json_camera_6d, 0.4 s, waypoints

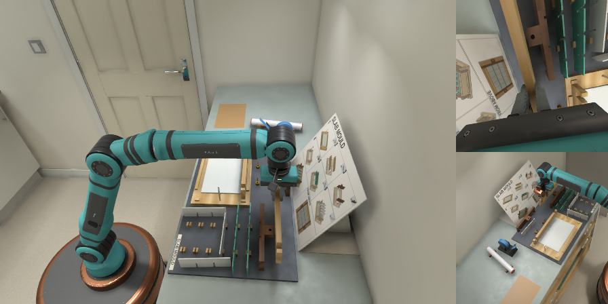R 164 149 944, 7 77 64, -99 -1 13, 14. Camera 845, -7 -77 -63
{"arm": {"position": [0.164, 0.149, 0.944], "rotation": [-0.108, 0.640, -0.761, -0.992, -0.015, 0.128], "gripper": 0.014}}

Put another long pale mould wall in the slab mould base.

{"arm": {"position": [0.105, 0.080, 0.968], "rotation": [-0.107, 0.637, -0.764, -0.992, -0.013, 0.128], "gripper": 0.000}}
